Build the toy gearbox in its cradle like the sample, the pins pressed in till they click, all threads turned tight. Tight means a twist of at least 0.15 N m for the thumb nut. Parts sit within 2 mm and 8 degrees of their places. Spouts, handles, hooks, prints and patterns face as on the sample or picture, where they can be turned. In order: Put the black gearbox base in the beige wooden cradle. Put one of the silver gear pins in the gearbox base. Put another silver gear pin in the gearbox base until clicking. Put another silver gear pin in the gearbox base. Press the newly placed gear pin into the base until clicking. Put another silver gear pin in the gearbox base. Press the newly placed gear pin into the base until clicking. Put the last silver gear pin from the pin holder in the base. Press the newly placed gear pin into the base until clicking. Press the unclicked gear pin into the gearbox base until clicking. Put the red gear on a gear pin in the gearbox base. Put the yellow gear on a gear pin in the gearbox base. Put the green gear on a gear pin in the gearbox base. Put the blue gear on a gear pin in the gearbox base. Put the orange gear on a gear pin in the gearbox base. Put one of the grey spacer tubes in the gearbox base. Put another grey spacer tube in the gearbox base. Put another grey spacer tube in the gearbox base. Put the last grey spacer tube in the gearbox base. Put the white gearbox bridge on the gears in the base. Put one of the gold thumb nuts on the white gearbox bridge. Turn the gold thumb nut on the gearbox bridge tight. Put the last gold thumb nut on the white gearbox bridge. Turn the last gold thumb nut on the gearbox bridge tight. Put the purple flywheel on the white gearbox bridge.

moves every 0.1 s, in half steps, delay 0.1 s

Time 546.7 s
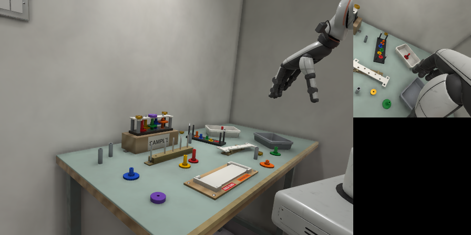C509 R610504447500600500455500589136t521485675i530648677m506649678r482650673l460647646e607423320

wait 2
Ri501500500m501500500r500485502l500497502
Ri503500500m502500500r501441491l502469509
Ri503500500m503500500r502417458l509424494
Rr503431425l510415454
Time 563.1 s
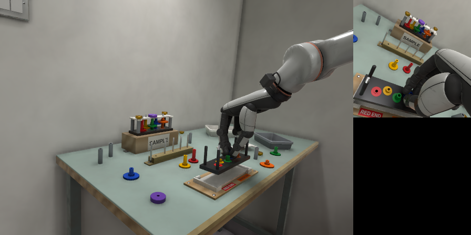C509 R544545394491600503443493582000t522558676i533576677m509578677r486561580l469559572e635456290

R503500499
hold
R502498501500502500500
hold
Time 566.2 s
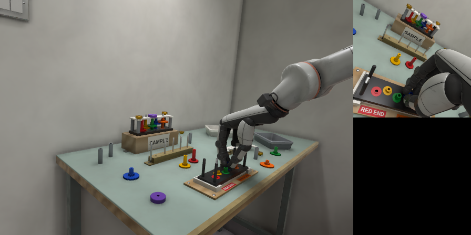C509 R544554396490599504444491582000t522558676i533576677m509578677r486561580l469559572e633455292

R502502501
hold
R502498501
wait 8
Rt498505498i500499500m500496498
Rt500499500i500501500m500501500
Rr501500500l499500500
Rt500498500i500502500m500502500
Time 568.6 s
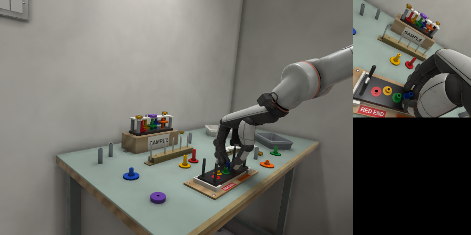C509 R544553396490599504444491582018t521547676i533586678m509587677r486557590l469557581e633456292

R502444501r500500503
R504438500
R508440502l501499501
R513458506l501499501
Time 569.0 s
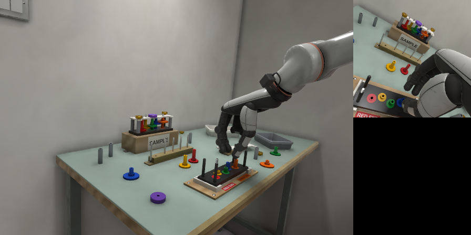C509 R545542396490599505444490582018t521547676i533586678m509586677r486557594l469556583e635456289

R518474509l501499501
R516488508
R507494504l500500501
hold
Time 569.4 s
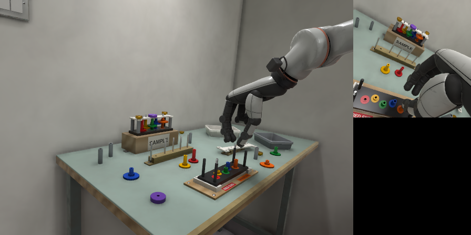C509 R548536397490599504444491582018t521547676i533586678m509586677r486557594l470555584e636457287

hold
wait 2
Rt500497501i500504501m500498500
Rt499483503i499520504m499488491
Rt500462503i496539503m499474464
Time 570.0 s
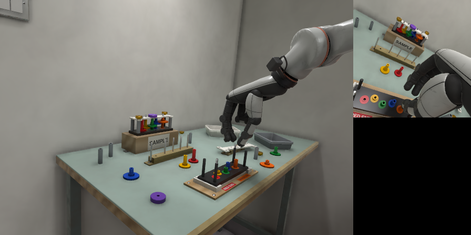C509 R548536397490599504444491582020t521545677i533589679m508585677r486557594l469555585e636457287

Rt500449499i492549498m500477442
Rt501460497i493539495m501491449
Rt500473495i492523495m501502467
Rt500488497
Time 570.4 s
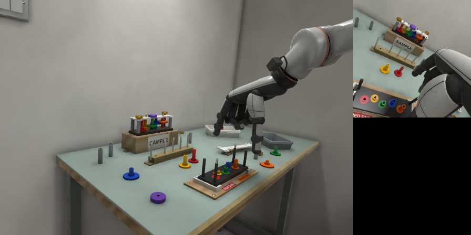C509 R548536397490599504444491582088t521493677i526644678m508561615r486557594l469555585e636457287

hold
hold
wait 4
R492500512501500498500t501509502i500490502
R481500529503498495500t501515502i500484502
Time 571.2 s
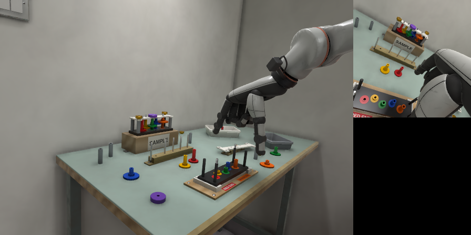C509 R548536397490599504444491582099t521485675i521648676m508562606r486557594l469555585e636457287

R466502548506494492500t500515501i500484501
R453502564508492488500t500510500i500489500
R444504573512490486500t500509500i500489500
R443502575513490486500t500511500i500488500
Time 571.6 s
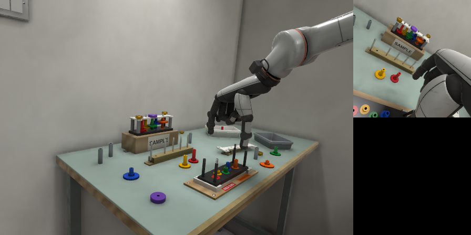C509 R541536407496600507440492580073t522501677i522629678m508562606r486557594l469555585e628455298

R442502578513490486500t500511500i500489500
R442502577513490486500t500509500i500489500
R444502573515490487500t500509500i500488500
R447500572514490489500t500509500i500488500
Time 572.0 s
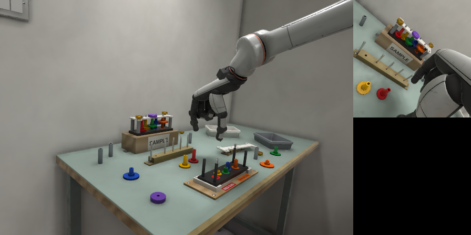C509 R528537424507599515434493574053t522514677i522615678m508562606r486557594l469555585e615456315

R456500563513492491500t500509500i500488500
R465500549512492493500t500510500i500487500
R474498534509494495500t500510500i500487500
R484498523507496499500t500511500i500487500
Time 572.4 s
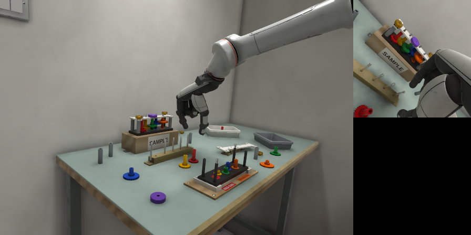C509 R518538438515596524428494569034t522525677i522599678m509562606r486557594l469555585e604460327

R495498511t500512500i500494500
Rt500512500i500494500
Rt500512499
Rt500507498i501489497m500500498r500500498l501500499
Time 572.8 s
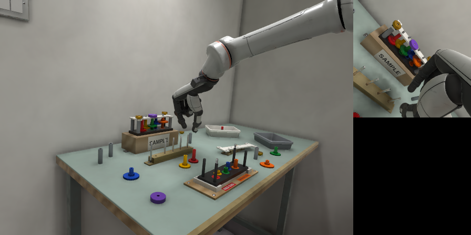C509 R516538442515595527427492568014t522540677i522588679m509562606r486557594l469555585e602462329

R501498498500500500500t500501500i500499500m500500499r500500499l501500500
Rt500501500i500498500
R501504498t500510497i501492497m500500498r500500498l500501498
R502514496t500502500i500502500m500500501r500500501l500500501
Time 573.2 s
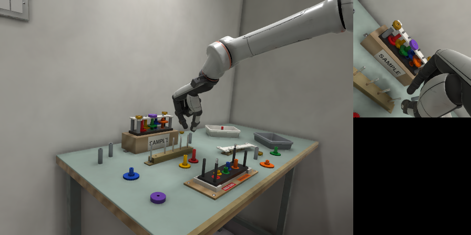C509 R515538442515595527427492568006t522545676i522583678m509562605r486557593l470555584e602462329

R502526496l500500501
R504536497
R503540499
R503540499
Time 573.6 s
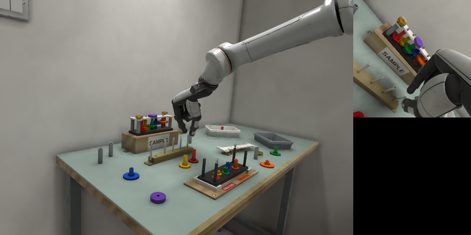C509 R515544441515595527427492568003t522548676i523584678m509562606r486557594l470556585e602462329

R501534498
R501524498
R504512497
R503504499
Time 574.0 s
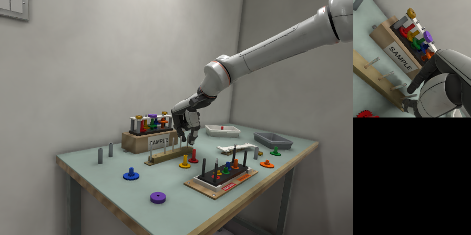C509 R515552441515595527427492568004t522548676i523584678m509562606r486557594l470556585e600463331

hold
hold
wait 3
R502496496
hold
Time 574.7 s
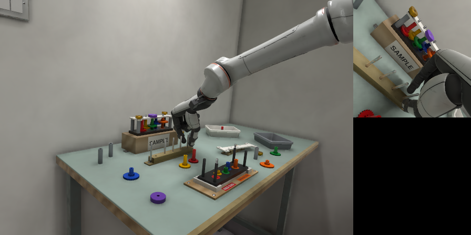C509 R515553441515595527427492568004t522548676i523584678m509562606r486557594l470556585e600463331

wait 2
Rt500505500i500496500
hold
Rt500505500i500495500
Rt500504500i501495500
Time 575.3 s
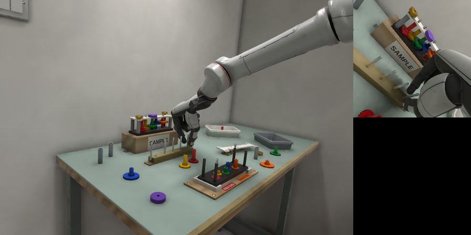C509 R515552441515595527427492568000t522551676i523581678m509562606r486557594l470556585e600463331

Rt500504500i501495500
Rt500504500i501495500
Rt500503499i500496499m500500499r500500499l500500499
Rt501507497i501493497m500500496r500500496l500500497
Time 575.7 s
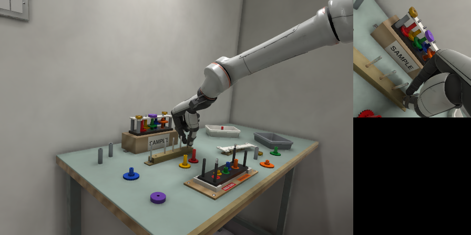C509 R515552441515595527427492568000t522554677i523578679m509562606r486557594l470556585e600463331

Rt501510496i502490495m500499495l501501496
Rt501511496m500500495r500500496l501501496
Rt501511497i502489497m500500495r500500496l501501496
Ri501489497m500500496r500500496
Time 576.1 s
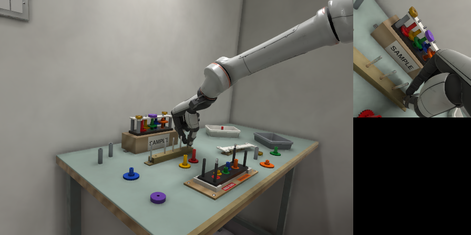C509 R515552441515595527427492568000t522555676i524577678m509562600r486557590l470556581e600463331

Rt501511497i501488496m500500496r500501496l501501497
Rm500500496r500501496l500501497
Rm500500496r499501496l500501497
Rt502512496m499499502
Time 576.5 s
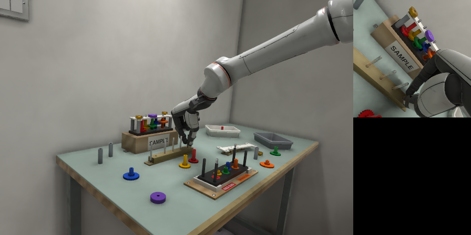C509 R515552441515595527427492568000t521555676i523576678m509562595r487558585l470558577e600463331

Rm499500503
hold
Rm500499502
hold
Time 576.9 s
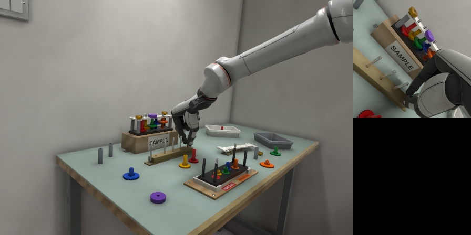C509 R515552441515595527427492568000t522555676i523576678m508561598r486558583l469558575e600463331

Rt501512496
hold
hold
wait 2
R504480497m500497503
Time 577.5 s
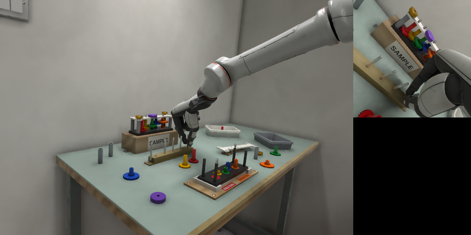C509 R515552441515595527427492568000t521555676i523576678m508560598r486558583l469558575e600463331

R504460497
R503444495m500497503
R504440487m500497504
R510448467
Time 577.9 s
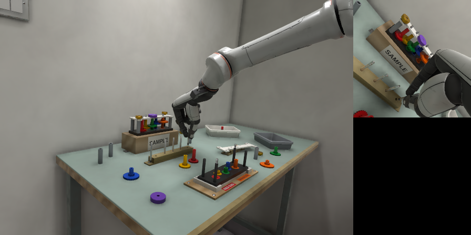C509 R516544441515595527427492568000t521555676i523576678m508557602r486558583l469558575e602462329

R517462444m500498504
R523476422
R526480406
R528482398
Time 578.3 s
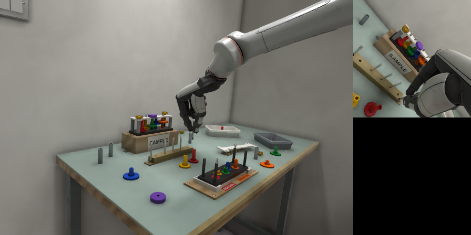C509 R519537427514595528427491568000t521555676i523576678m508554606r486558583l469558575e608458320

R527482395
R527484400
R527484400
R529484400
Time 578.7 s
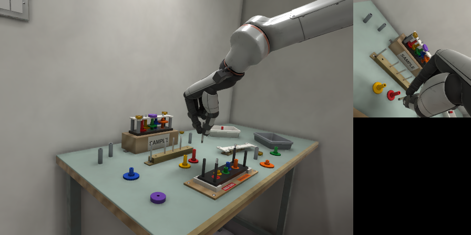C509 R525533405514595528427491568000t521555676i523576678m508554607r486558583l469558575e621455305

R526484406497502496500
R523486418
R520488432
R516492450
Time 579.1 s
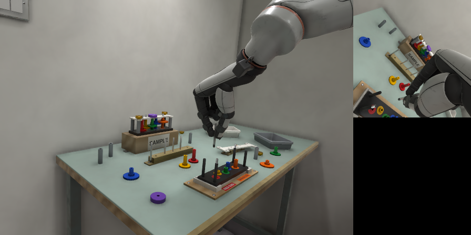C509 R530530386515595528427491568000t521555676i523576678m508554607r486558583l469558575e635455296

R510496470
R505498485
hold
hold
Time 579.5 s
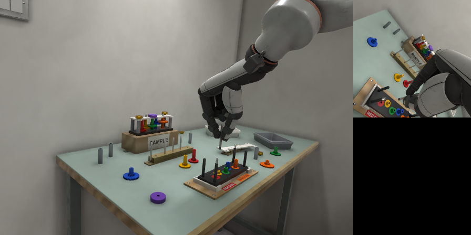C509 R532529380515595528427492568000t521555676i523576678m508554607r486558583l469558575e640456294

hold
hold
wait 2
R500500500
hold
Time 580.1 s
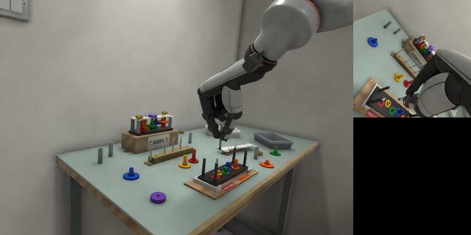C509 R532529380516595527427492568000t521555676i523576678m508554607r486558583l469558575e640456294

hold
R502498501
Rm500498504
hold
Rm500498504
Rm500498504
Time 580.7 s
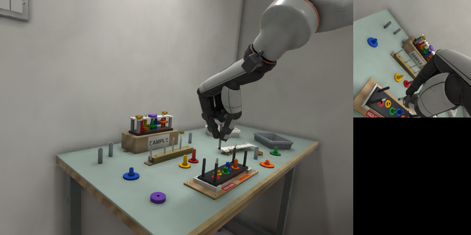C509 R532529380516595527427492568000t521555676i523576678m508552610r486558583l469558575e640456294

Rm500498504
Rm500498504
Rm500498504
hold
hold
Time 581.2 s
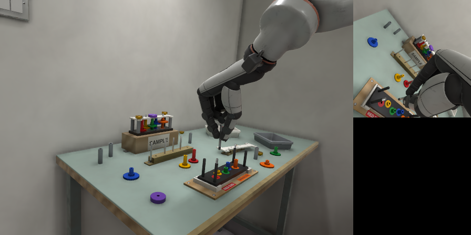C509 R532529380516595527427492568000t521555676i523576678m508550615r486558583l469558575e640456294

hold
R502512501
R499528502
R499542502
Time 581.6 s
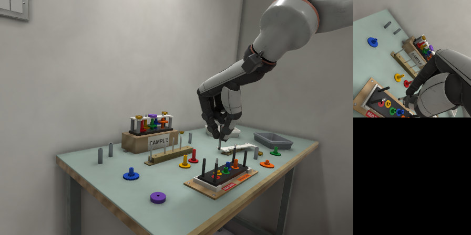C509 R532530380516595527427492568000t522555676i523576678m508549616r486558583l469558575e640456294

R501550498
R501550498
R503548499
R504538497
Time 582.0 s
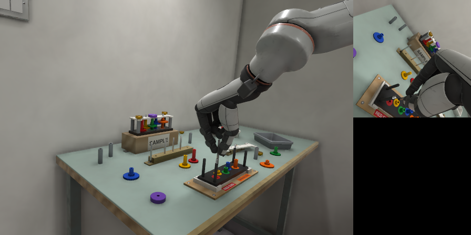C509 R531540380516595527427493568000t522555676i523576678m508549616r486558583l469558575e637456295

R503526499
hold
R503506499
hold
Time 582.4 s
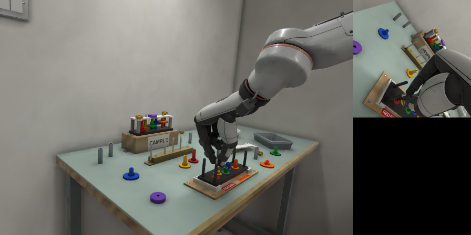C509 R531546380516595527427493568000t521555676i523576678m508549616r486558583l469558575e636455296

hold
hold
R502502501
R503506504
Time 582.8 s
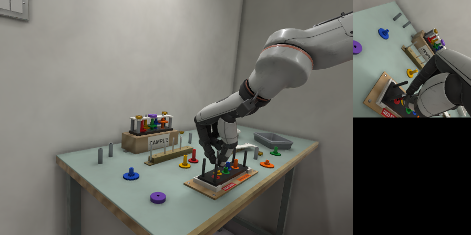C509 R531546380515595527427492568000t521555676i523576678m508549616r486558583l469558575e636455296

R503510504
R503512504
R502498501
R504496502
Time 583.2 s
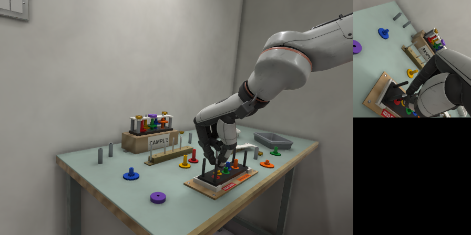C509 R531547381515595527427492568000t521555676i523576678m508549616r486558583l469558575e636455296

hold
hold
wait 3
R504498502
R504496502
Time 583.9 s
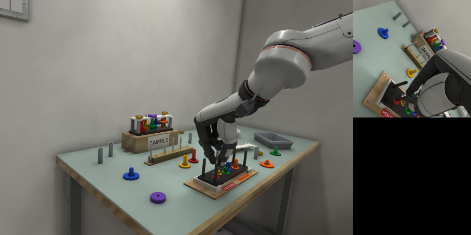C509 R531547381516595527427493568000t521555676i523576678m508549616r486558583l469558575e636455296

R502496496
R502496492
R503500495
R501506498
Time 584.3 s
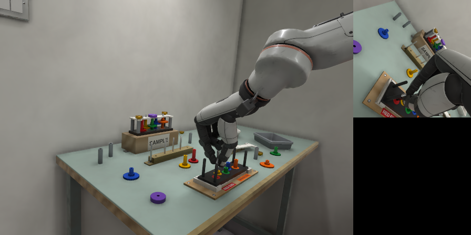C509 R531546380516595527427493568000t522555676i523576678m508549616r486558583l469558575e636455296

R502508501
R502498501
R503498499
hold
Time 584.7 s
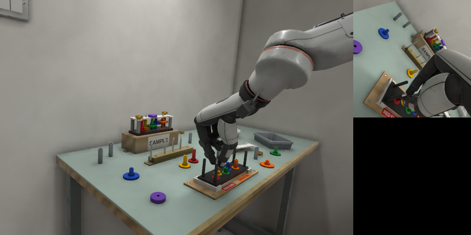C509 R531546380515595527427492568000t522555676i523576678m508549616r486558583l469558575e636455296

hold
hold
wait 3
R503496499
hold
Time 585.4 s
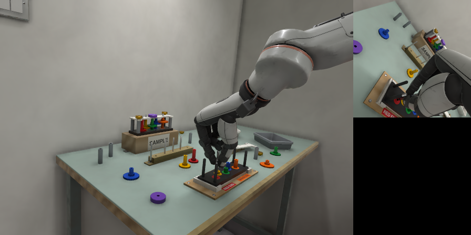C509 R531546380515595527427492568000t522555676i523576678m508549616r486558583l469558575e636455296

R501496498
R498500499
R500502500
R501506498
